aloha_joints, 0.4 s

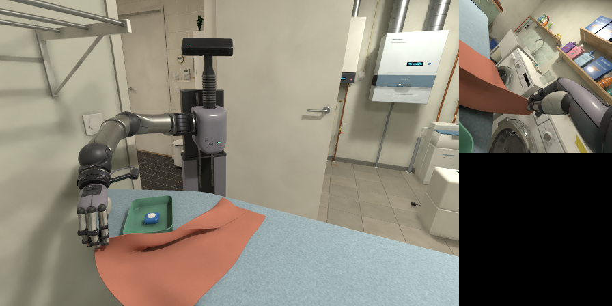R joints 111 52 55 52 -53 -25 -19, 701 -402 964, 40 2 -92, 92 4 40, 0, tips 10 37 105, 18 42 106, 3 43 108, -11 38 102. Torso joints 680. Camera 1124 -288 1279, -88 33 -33, 34 94 1
[1.937, 0.909, 0.966, 0.901, -0.919, -0.435, -0.326, 0.00, 0.010, 0.037, 0.105, 0.018, 0.042, 0.106, 0.003, 0.043, 0.108, -0.011, 0.038, 0.102, 0.680]

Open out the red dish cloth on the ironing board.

[1.913, 0.967, 1.002, 0.924, -0.887, -0.473, -0.422, 0.00, 0.017, 0.071, 0.086, 0.015, 0.021, 0.095, 0.004, 0.029, 0.100, -0.011, 0.038, 0.102, 0.680]
